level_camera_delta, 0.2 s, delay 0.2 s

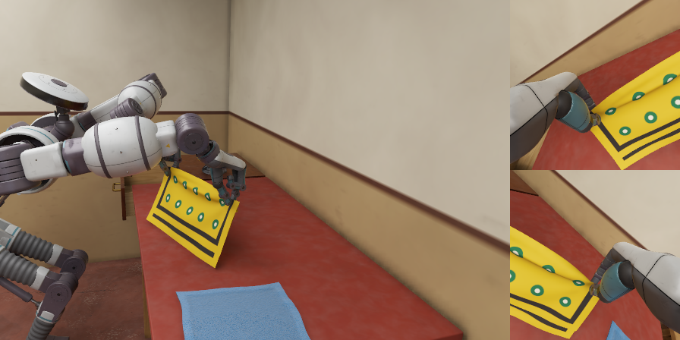R -57 387 1104, 9 99 8, 78 -12 61, 0, tips 21 50 152, 25 69 153, 9 56 79. L -291 388 1386, 8 99 7, -78 11 -61, 0, tips 22 -50 152, 25 -69 154, 9 -56 79. Base. Camera 1379, 1 26 97, 100 -4 0

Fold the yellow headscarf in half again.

R555548544491500509500t501507498i501493498m500500500 L555547544492500509500t501492497i502509497m500500500 B500500500
